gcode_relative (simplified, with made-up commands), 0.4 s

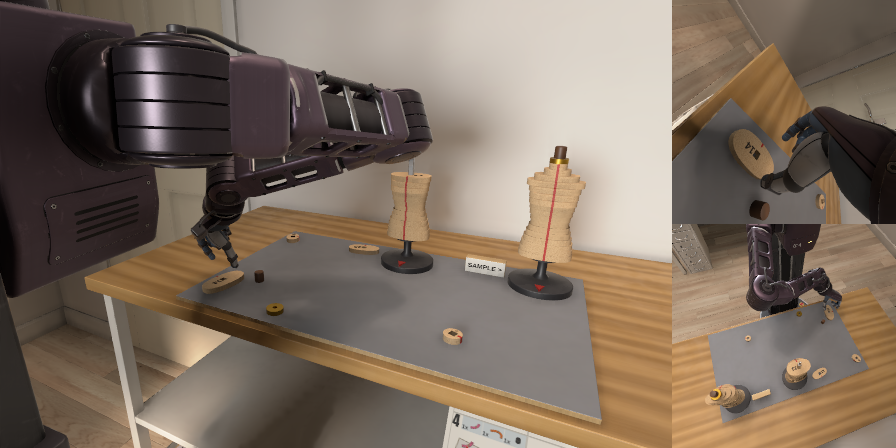R 368 57 61, 33 -8 -94, 23 97 0, 34, tips 13 8 105, 13 72 106, 5 37 63, -8 34 56, -18 33 50. Base. Camera -207 -421 360, 87 37 -31, 39 -92 -1

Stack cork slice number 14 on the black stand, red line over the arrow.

G91 G1 X-1.4 Y1.3 Z-32.1 A0.0 B0.0 C0.0 S25.6
M100 (thumb) -0.1 6.4 0.0
M100 (index) 0.0 -6.1 0.0
